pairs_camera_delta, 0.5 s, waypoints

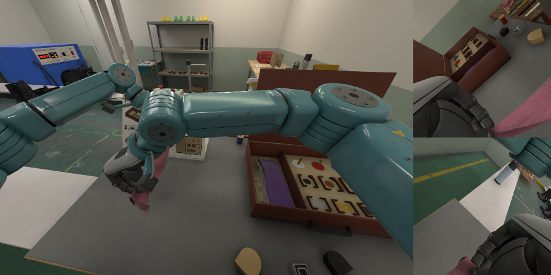R -172 124 335, 0 79 61, -99 -9 12, 1, tips 15 41 123, 21 57 124, 4 57 125. L -144 5 492, -1 80 61, -99 -7 8, 0, tips 16 -43 122, 21 -56 125, 4 -54 123. Base. Head 0 37. Camera 488, 0 -80 -60

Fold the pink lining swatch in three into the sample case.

R: position x=+25 y=+19 z=+10 rotation rx=-0.1 ry=+0.0 rz=+0.0 grip=-1 thumb thumb_x=+1 thumb_y=+9 thumb_z=-3 index index_x=+0 index_y=-7 index_z=-3 middle middle_x=+0 middle_y=-4 middle_z=-2 | L: position x=+25 y=+20 z=+10 thumb thumb_x=+0 thumb_y=-6 thumb_z=-2 index index_x=-1 index_y=+8 index_z=-3 middle middle_x=+0 middle_y=+0 middle_z=+0 | head pan=+0.1 tilt=+0.0
